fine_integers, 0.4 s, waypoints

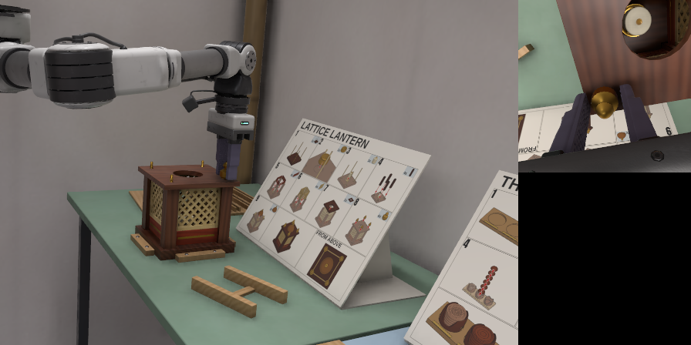R 653 -188 168, 0 0 -100, -5 100 0, 33. Base. Camera 160 -1197 420, 48 85 -22, 88 -47 9
65327,-18811,16836,777,-31375,34,3296,0,0,0

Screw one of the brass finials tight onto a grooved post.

65350,-18821,16831,841,-31384,42,1896,-10,1,0
